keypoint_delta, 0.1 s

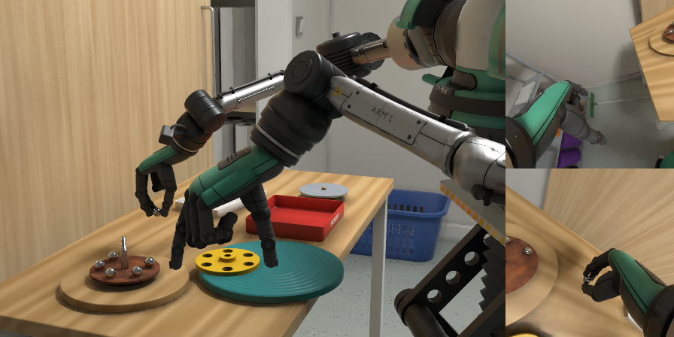R -186 403 1275, 1 100 0, -90 1 44, 11, tips 15 33 124, 23 60 125, 7 58 125, -10 41 59, -21 40 53. L -35 289 732, 0 100 0, 100 0 5, 64, tips 15 7 124, 15 -100 125, 6 -44 74, -10 -40 66, -21 -39 60. Base. Camera 1292, 0 25 97, 100 1 0

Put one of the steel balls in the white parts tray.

R511500567493501504514501496t500504499i500497499m500498500r500502499l500501499 L500501500500500499500500499t500500500i500500500m500500499r500500500l500500500 B500500500
